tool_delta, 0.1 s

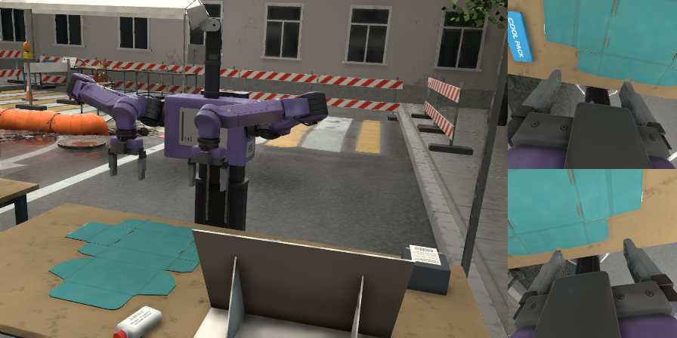R -398 414 1438, 0 100 0, -96 0 27, 94. L -124 413 1363, 0 100 0, -96 0 27, 94. Base. Camera 1388, 1 25 97, 100 -6 0

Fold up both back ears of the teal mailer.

R500501500500500500500 L500501500500500500500 B500500512
